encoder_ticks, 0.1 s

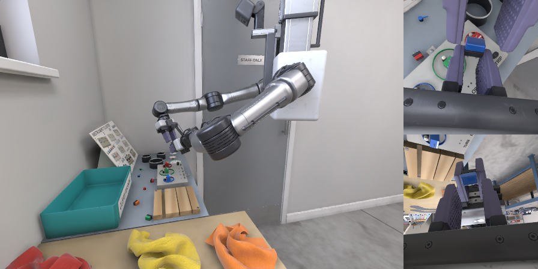R joints 74 -11 -73 31 93 -97 -108, 580 101 1059, -43 25 -86, -50 -87 0, 29. L joints 56 44 -85 110 6 -41 67, 559 113 1011, 75 -43 -50, -50 -87 0, 19. Torso joints 471. Base. Camera 219 973 1292, 21 -95 -22, -98 -22 -1
2892,1922,1219,2406,3111,949,816,29,2682,2546,1077,3297,2115,1582,2816,19,471,0,0,2048

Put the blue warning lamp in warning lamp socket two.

2887,1924,1219,2414,3109,952,821,29,2681,2547,1077,3298,2115,1582,2816,0,471,0,0,2048
